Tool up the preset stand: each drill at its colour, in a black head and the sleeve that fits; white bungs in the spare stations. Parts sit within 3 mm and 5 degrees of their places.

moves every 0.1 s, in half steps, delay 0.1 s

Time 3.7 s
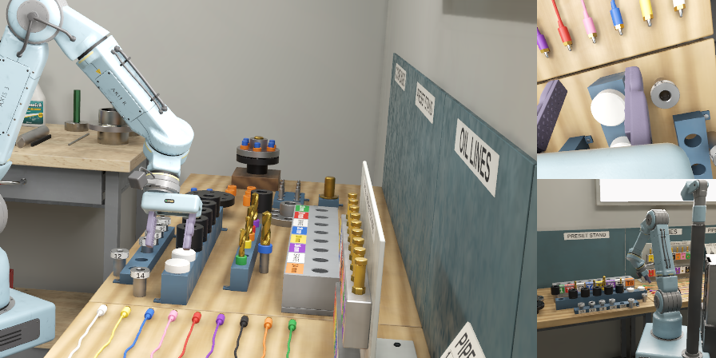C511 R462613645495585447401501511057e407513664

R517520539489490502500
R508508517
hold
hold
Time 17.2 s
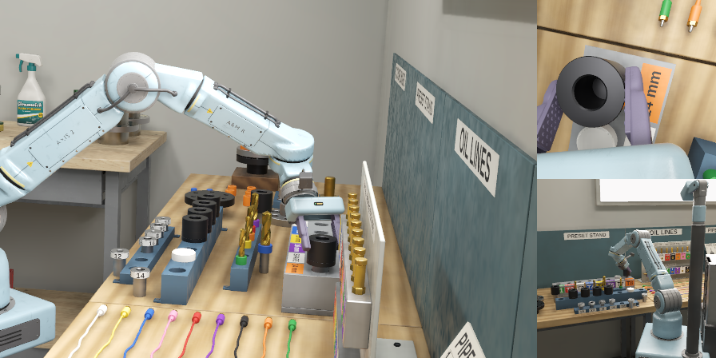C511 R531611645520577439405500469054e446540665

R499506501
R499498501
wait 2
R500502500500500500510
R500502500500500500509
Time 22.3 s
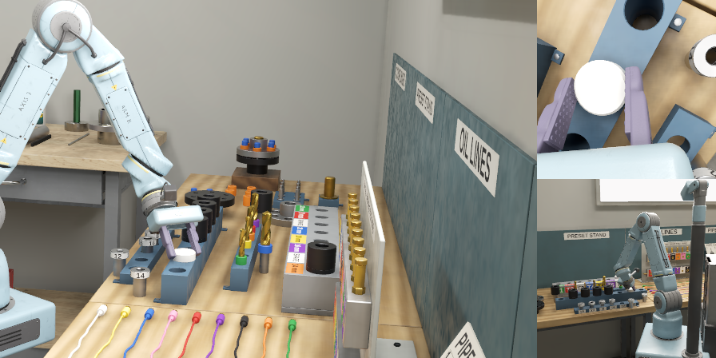C511 R469622665536577447417500445044e411514671

R499462501
R503432503
R508410506
R520404519500496500500
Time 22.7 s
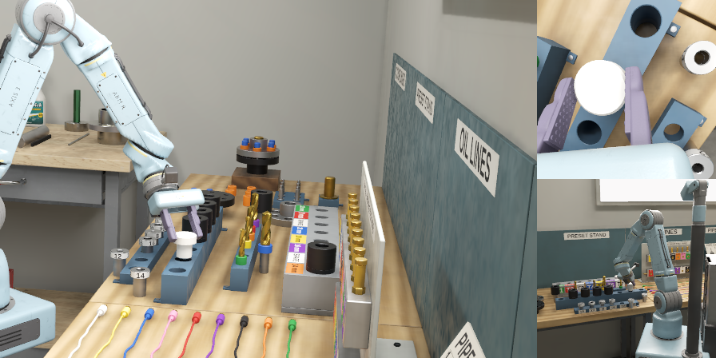C511 R469608666536577447417501445044e400510669

R536412533499492499500
R555432547499490499500
R567450558500486500500
R575470567500484500500
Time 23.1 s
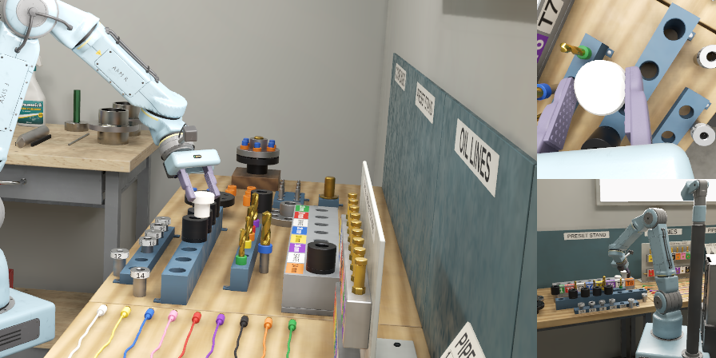C511 R480592676540577450421501438044e398510670

R578482570500484500500
R579494571500484500500e567528517
R579498571500484500500e570532517
R579504568500484500500
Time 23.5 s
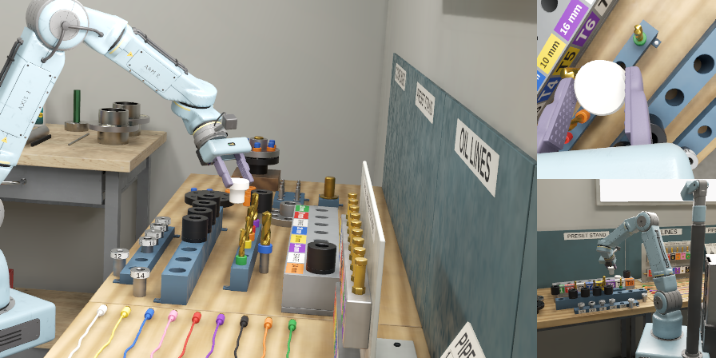C511 R497590691545577455429500429044e412516674

R579508571500482497500
R579512571500482497500
R579514571500484500500
R578518570500484500500
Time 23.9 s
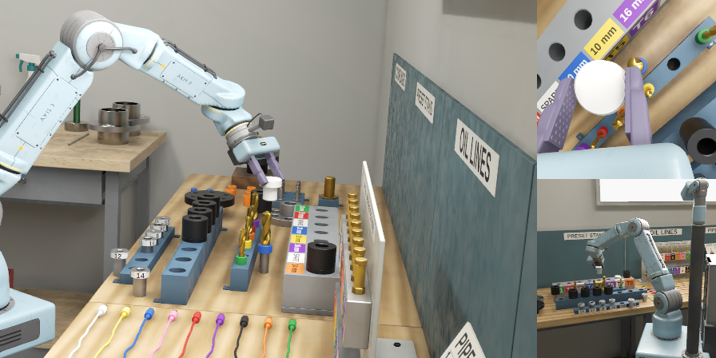C511 R515592707551577461439500421044e427525682

R577520568501484499500
R577522568501484499500
R578528570499484499500e562572538
R572536567499484499500
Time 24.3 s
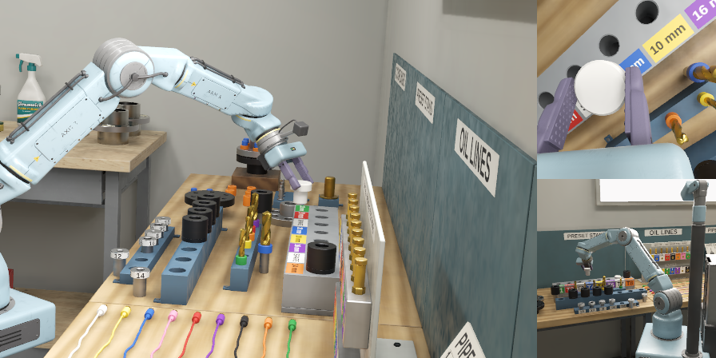C511 R532597722555577467449500414044e441539691

R566544556501486499500
R542546537501490499500
R518538516
R504520504
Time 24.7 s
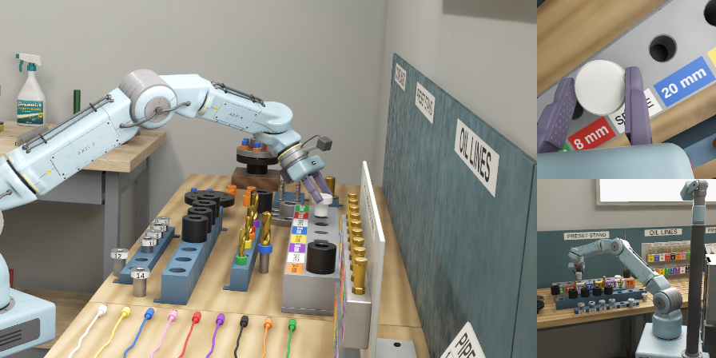C511 R542606731557577471455500411044e449552697

R501508501500498500500
hold
hold
R500506500
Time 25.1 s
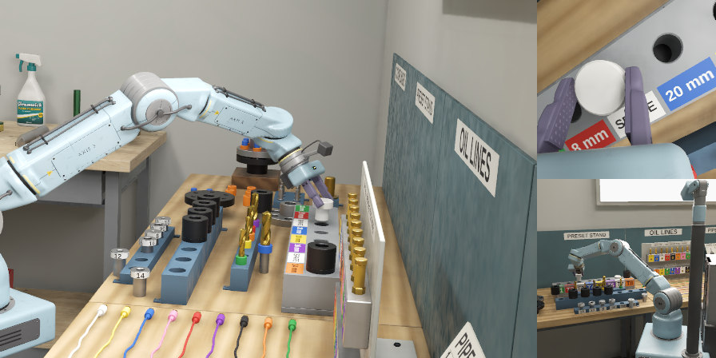C511 R542607731558577472455500411044e449552697

R501512499
R501518499
R500520500
R500528500
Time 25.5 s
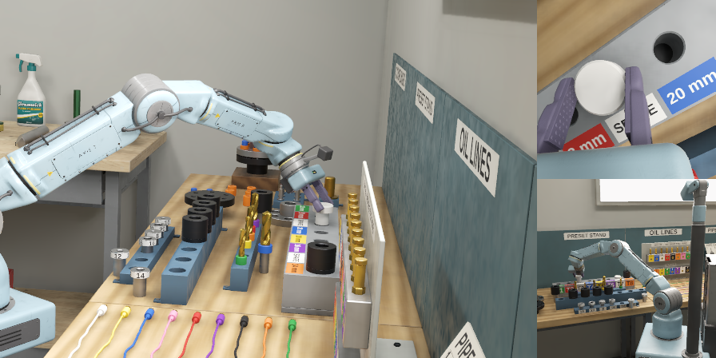C511 R542611731558577472455500410044e450553697

R500538500
R500532500
R500520500
hold
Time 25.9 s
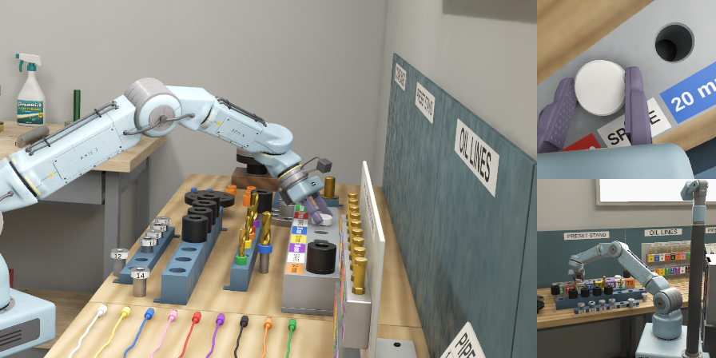C511 R542617731558577471455500411044e451555698

hold
R500502500500500500510
hold
hold
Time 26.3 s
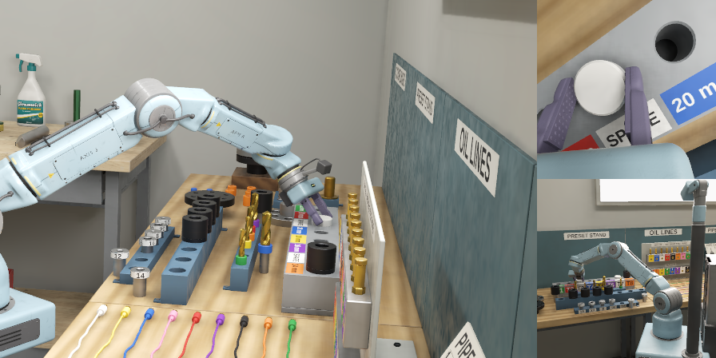C511 R542618731558577472455500411053e451555698

hold
R500498500
R499494499
R499488496
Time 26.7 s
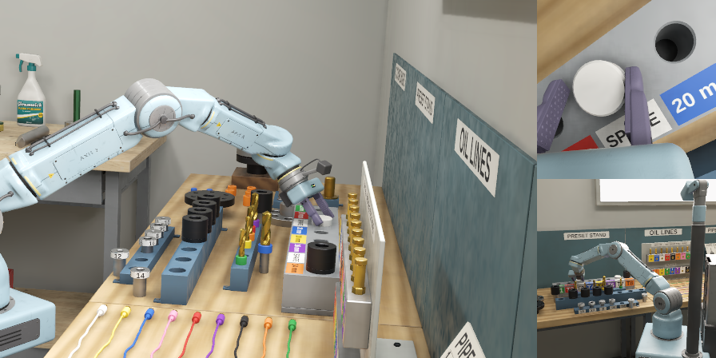C511 R542617731558577472455500411054e451555697

R497478497
R496470504
R482464525500492497500
R468462545497484494500
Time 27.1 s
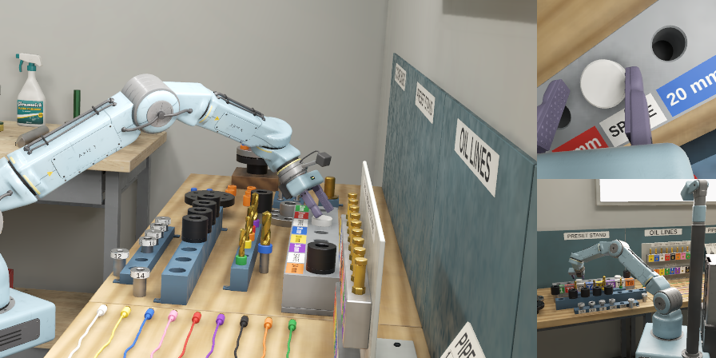C511 R540611733559576473458501409054e448551697

R454466562498478491500e469464507
R448478573498474491510
R443486577498472491500
R443492580499472490500
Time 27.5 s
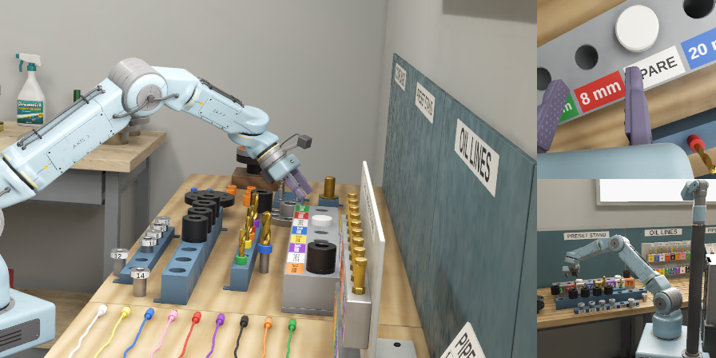C511 R529606748568572483475501403062e441544700

R443494580499472490500
R443496580498472491500
R443502577499474493500e478490520
R446510571499474493500e482496519
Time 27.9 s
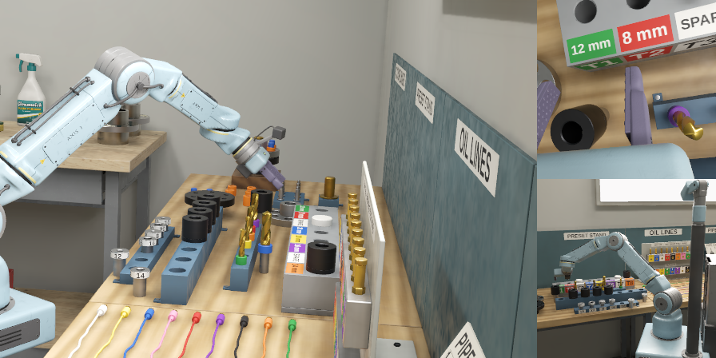C511 R517605765575566498496501400064e434540705

R463516551499482493500e489500518
R480518529499490496500e497504514
R492514512e498504507
hold
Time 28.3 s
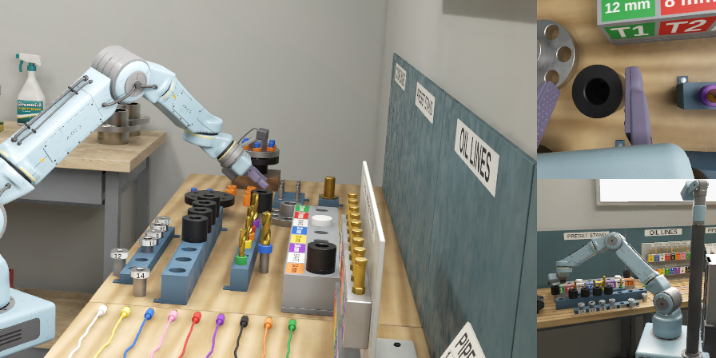C511 R511608773577564504506500400064e433541709

hold
hold
R501506504500500500497
R501516507
R501534504
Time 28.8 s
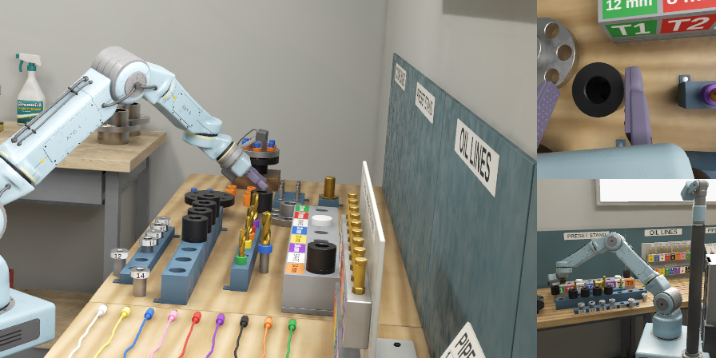C511 R511609774577564504505500400061e433542709

R500544503
R500532503
R498516504
R500504503
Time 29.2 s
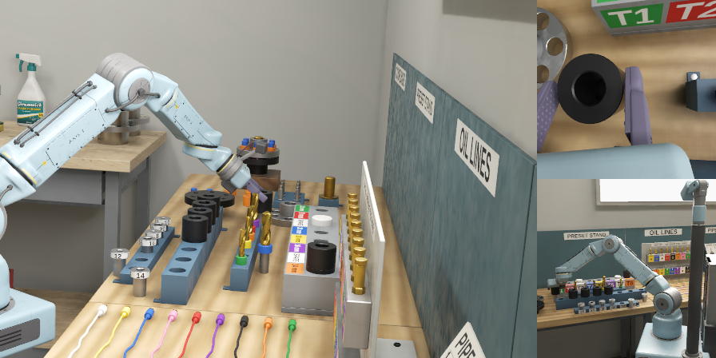C511 R511616775577564504506500400061e434545712

hold
R501500501501500501460
R500500500501500501460
R500500500500500500460
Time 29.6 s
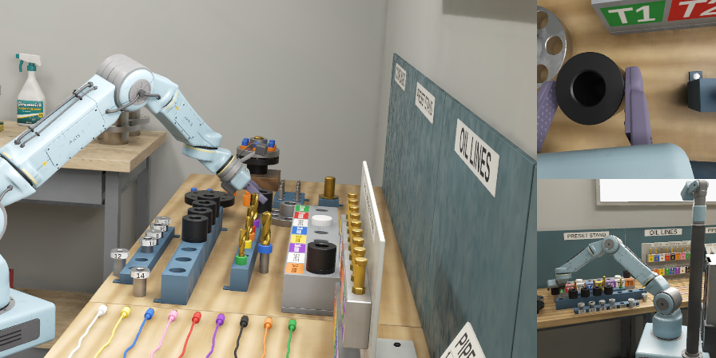C511 R511617775576564504505500400057e435545712

R500500500500500500460
R500496500500500500490
R500480500500500500490
R503458500500500500490
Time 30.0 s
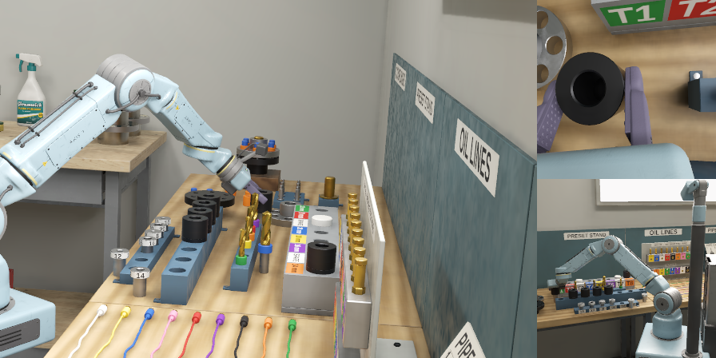C511 R511617775576565504505500400054e434544711

R513422496
R526400493
R552406485503500497500e511492474
R574428480
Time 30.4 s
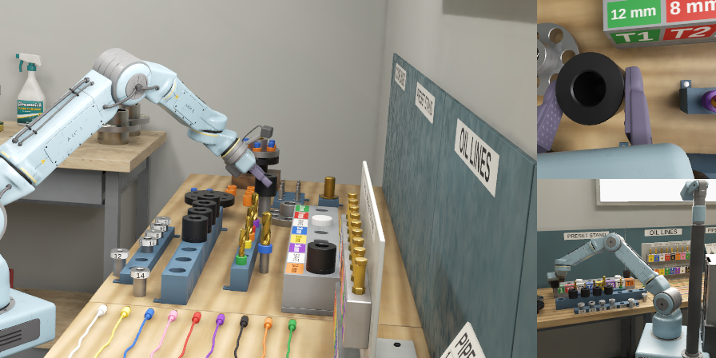C511 R516601774576565504506499400054e434541707

R593452474
R597466476
R596482474
R592496475
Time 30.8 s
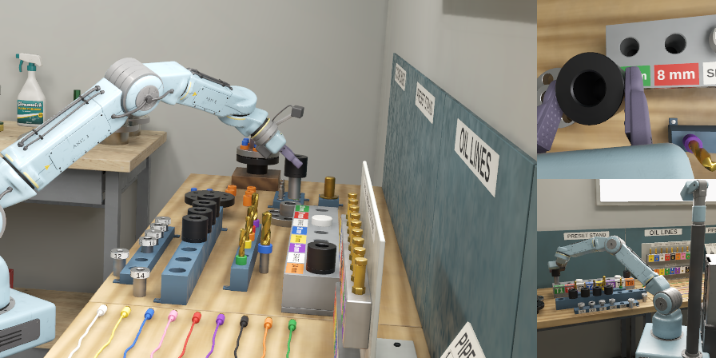C511 R536592768576565504505500400054e443551706

R561510484
R529520493
R506512500
hold
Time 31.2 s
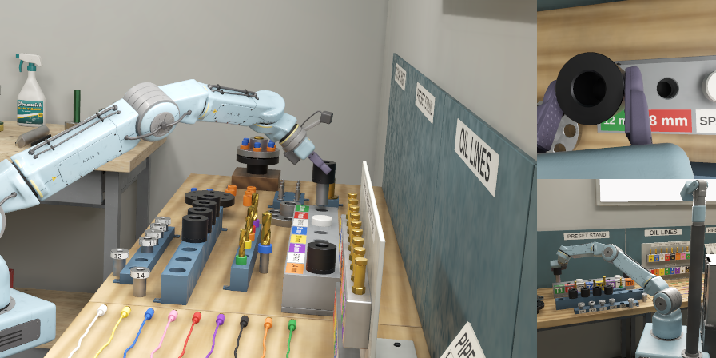C511 R547596765577564504506499400054e448559708

R497494500
hold
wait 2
R497500500503500500500
R499506499
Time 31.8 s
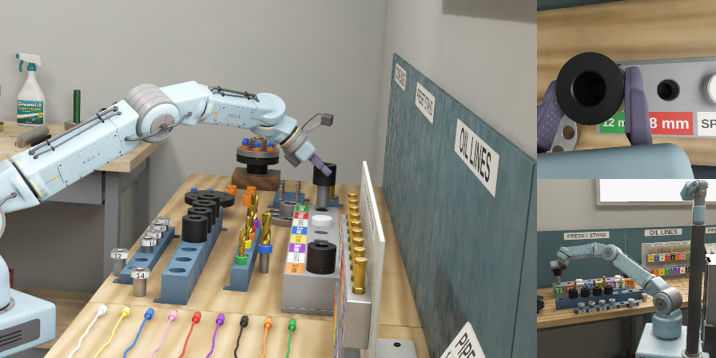C511 R547596765577564504506500400054e448559707

R500512500
R500516500
R497528500
R499540499
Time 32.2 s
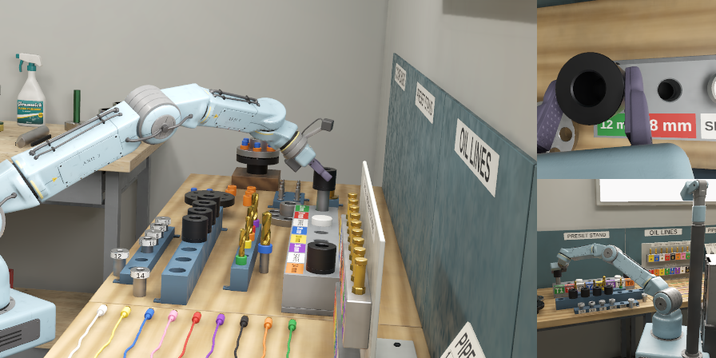C511 R547600765576564504506500400054e449560707

R499544499e513512493
R497540500e512512495
R497528500e506506500
R497516500
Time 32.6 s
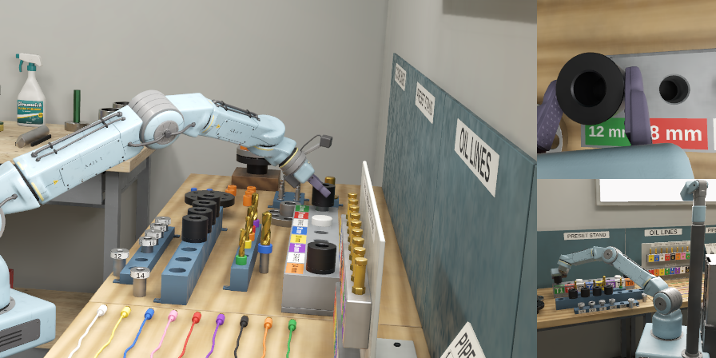C511 R548610765576564504506500400054e451563707

R499502499
hold
hold
R501504499500500500510
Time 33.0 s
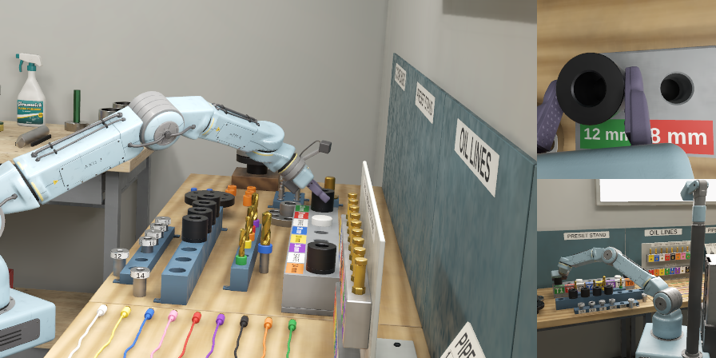C511 R547611765577564505506500400054e451563707

R501504499500500500509
hold
hold
R500498500
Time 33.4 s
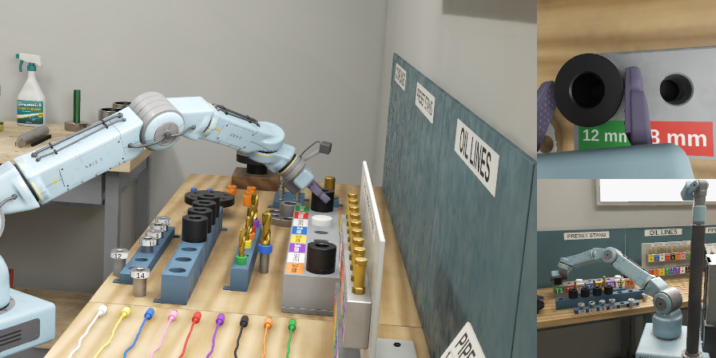C511 R548612765577564505506500400063e451563707

R500494497
R499482496
R499468496
R483456497500506503500
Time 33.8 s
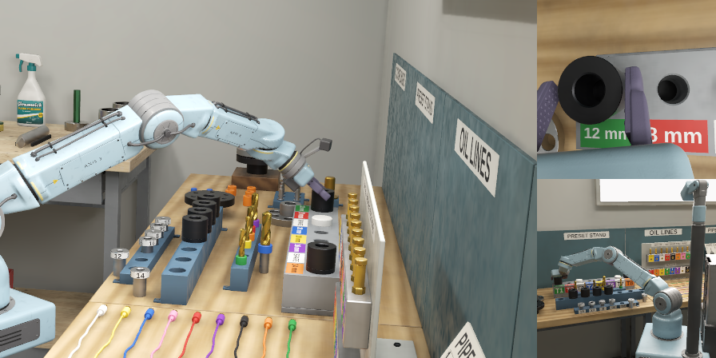C511 R547608764577564505506500400063e450561706

R458444493501514504500
R434446490503524506500
R416464485502530509500
R406486486504534510503
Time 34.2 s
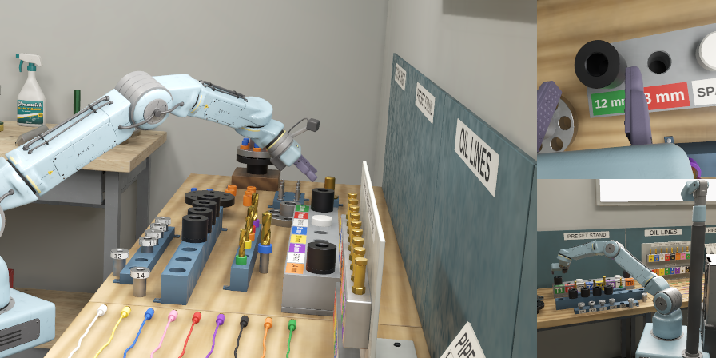C511 R534598762574567494490502401063e442549706

R400494483504536510500
R402502485504536510500
R404506485504536510500e463466504
R402510485504536510500
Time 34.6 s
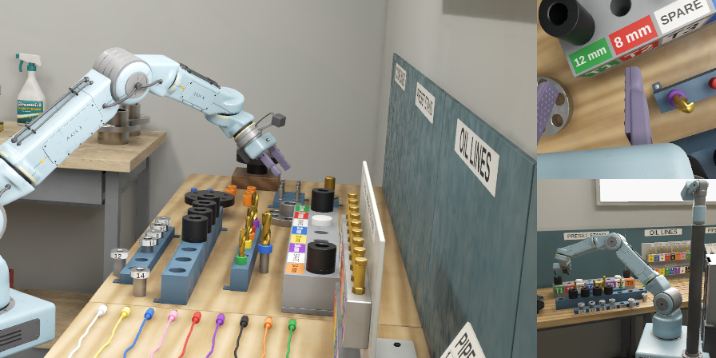C511 R513597759565573478464504407066e432539708

R400512483504536510500
R397516486502536511500
R400518486502536511500
R403522486504534510500
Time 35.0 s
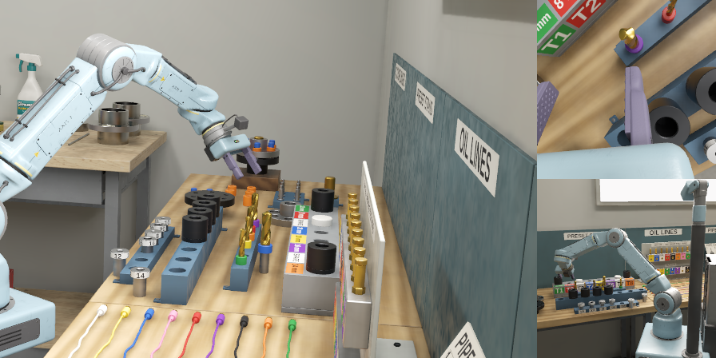C511 R491600756551578465440503420066e424533709

R403526486504534510500
R417532490502530509500
R446534495501518507500
R473528498501510504500
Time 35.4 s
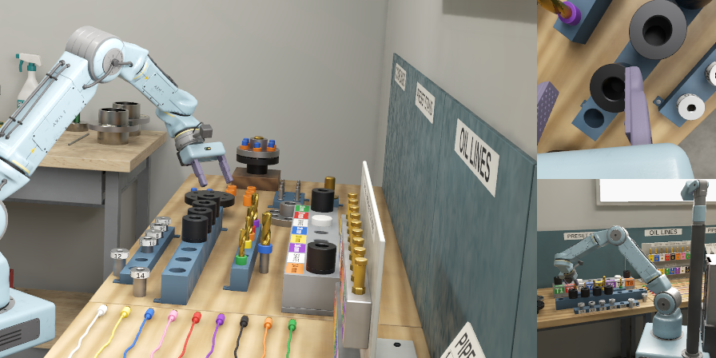C511 R474607753539582457426501433066e420531710

hold
hold
hold
R501508501500500500497
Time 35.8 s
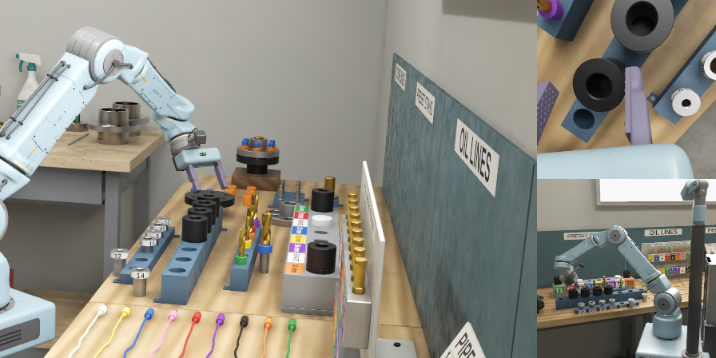C511 R473608753538582457424500435066e420531710

R503516503e511510500
R504532502
R503544500
R501534501
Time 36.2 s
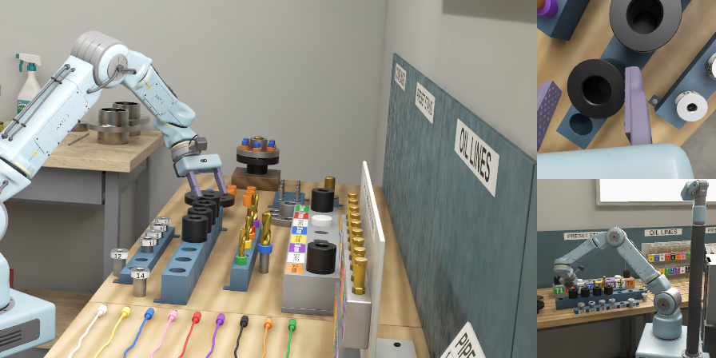C511 R474615754538582457424500435063e423534711

R503516503
R503504503
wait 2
R501500501500500500460
R501500501500500500460
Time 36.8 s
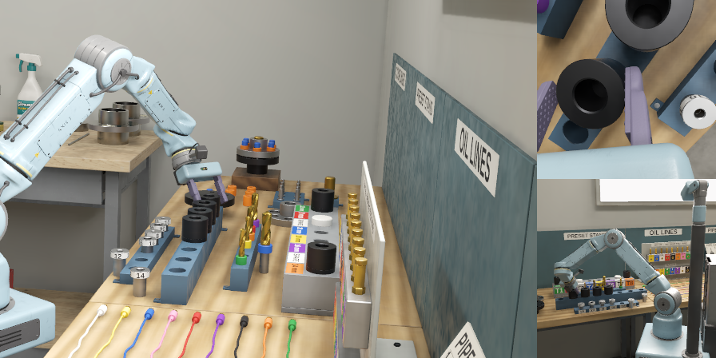C511 R474617754538582457424500435063e424536712

R501500501500498500460
R501500501500498500460
R501500501500500500490
R500500500500500500490
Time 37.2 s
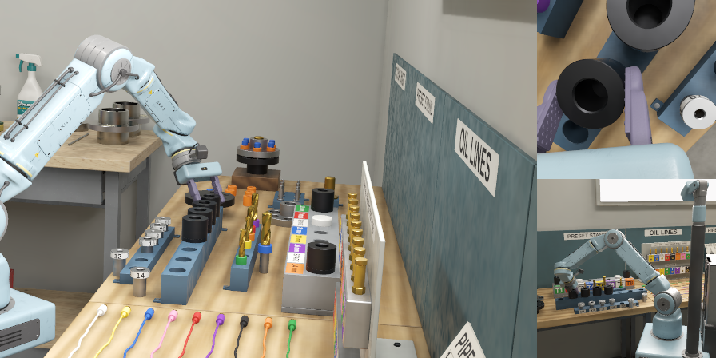C511 R474617754538582457425500434054e424536712

R500490500500500500490
R500472500
R501440501
R499410501
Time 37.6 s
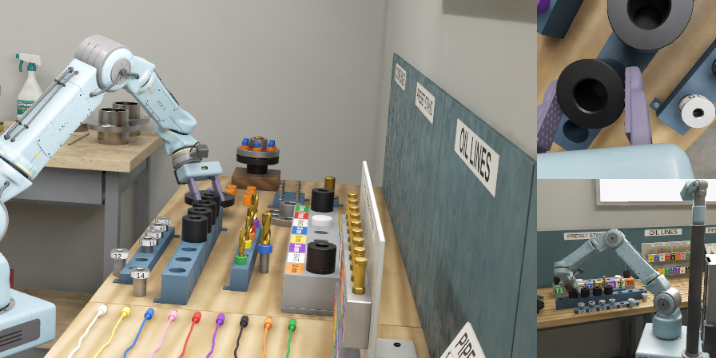C511 R474614754537582456424499434054e422534711

R504390499
R516388491
R533400480e493480474
R554418467
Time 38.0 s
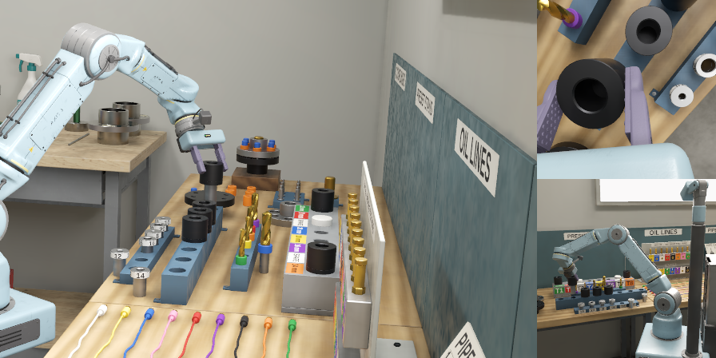C511 R477592753537582457425499434054e417528706

R571438456
R580454451
R584466447
R586476445
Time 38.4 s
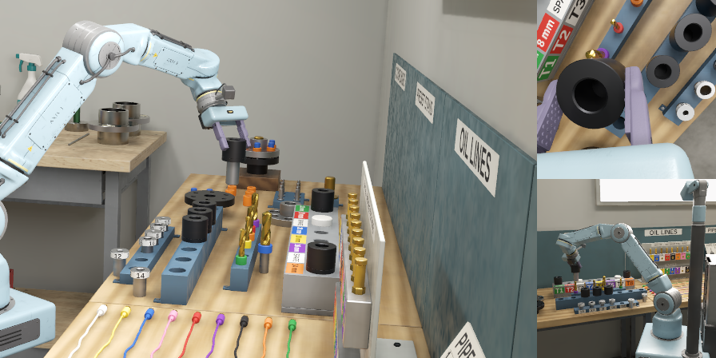C511 R493580743537582457424499434054e422529702

R587482444
R588488445
R588494445
R586502445
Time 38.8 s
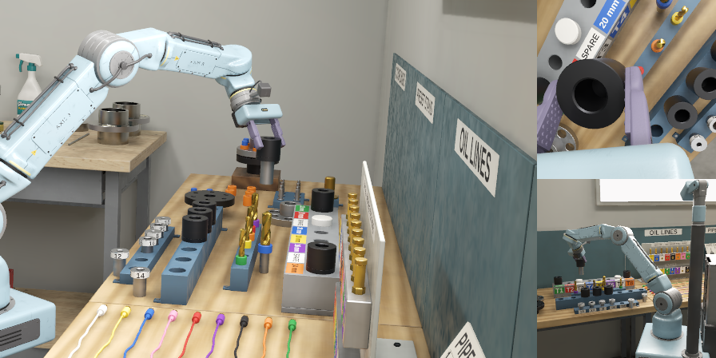C511 R512578730537582457424500434054e432535700

R586510445
R583520448e557548482
R574538453
R560560461
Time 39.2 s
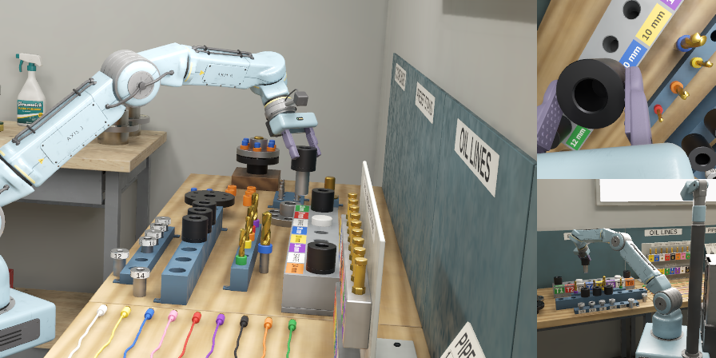C511 R531582718537582457424500434054e444545696

R539564477
R517552492
R501530501
R496508504
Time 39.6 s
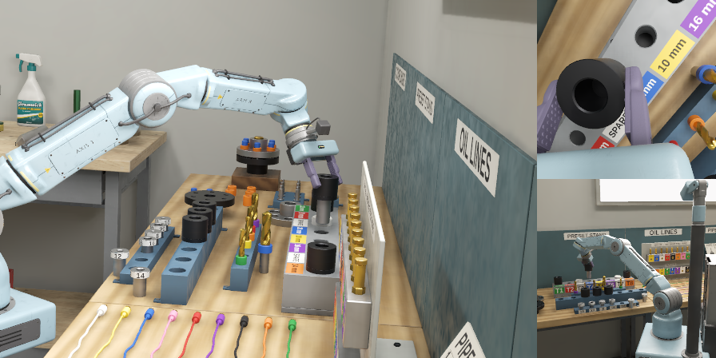C511 R538595713537582456424499434054e449550695

hold
hold
hold
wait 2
R497492500
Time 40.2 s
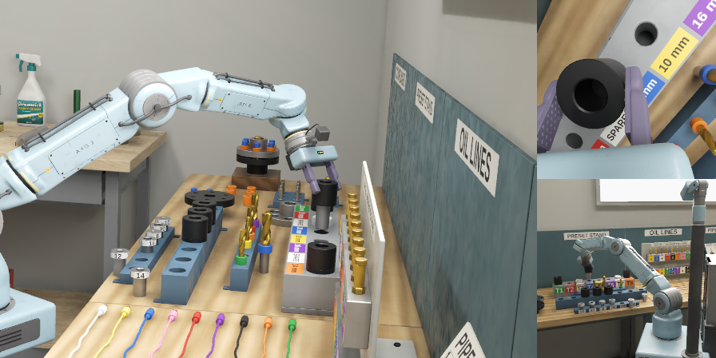C511 R538596713537582457425500434054e448550695

R497492500503500497500
hold
hold
hold
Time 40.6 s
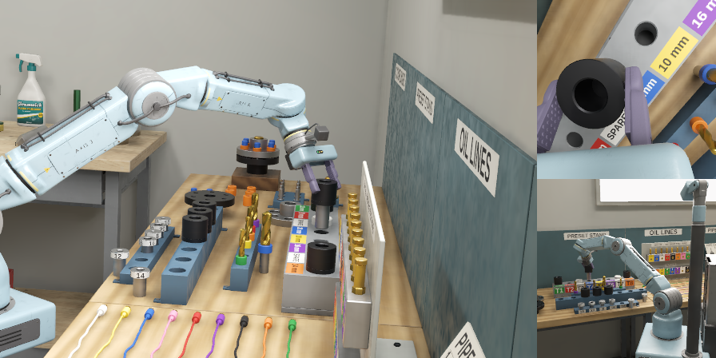C511 R538596713538582457425501434054e448549694

R499500501
R499506501
R499512501
R499514499
R497526500
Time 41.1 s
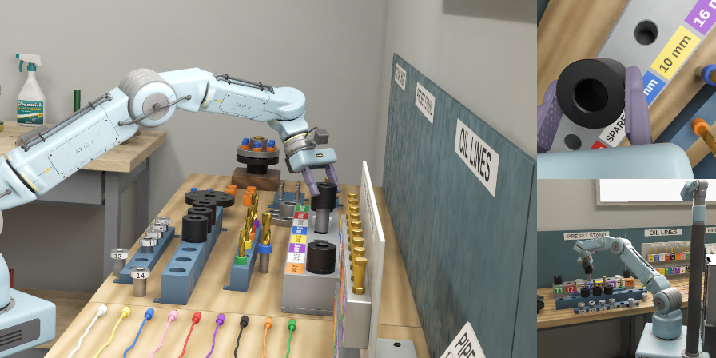C511 R538599713538582457425501434054e448550694

R499538501
R499544501
R499540501
R499528501
